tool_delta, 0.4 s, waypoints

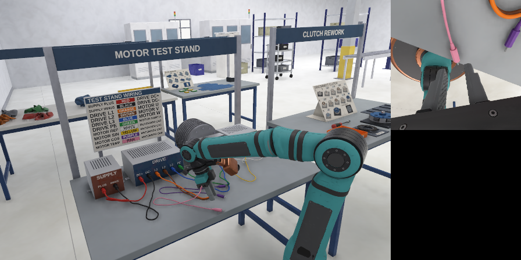R 42 657 993, 34 94 -9, 28 0 96, 26. Base. Camera 735, -2 33 94, 100 5 0

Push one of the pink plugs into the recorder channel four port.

R505499562500481499500 B500500500
